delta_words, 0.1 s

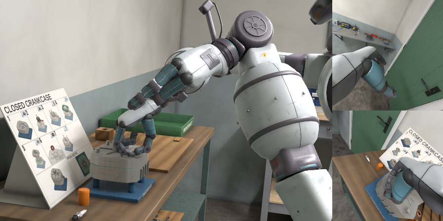R -71 396 1479, 1 100 -1, -96 1 -26, 0, tips 25 45 132, 27 70 136, 9 55 86. L -34 149 998, -78 61 14, 14 -4 99, 68, tips 21 2 153, 21 -118 155, 9 -54 93. Base. Camera 1380, 1 17 99, 100 -7 0

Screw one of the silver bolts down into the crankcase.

R right 2 down 2 cw 26t500504498i502491495m500500499 L up 1 tipaway 0 close 1t500499500i500500500m500500500 B500500500
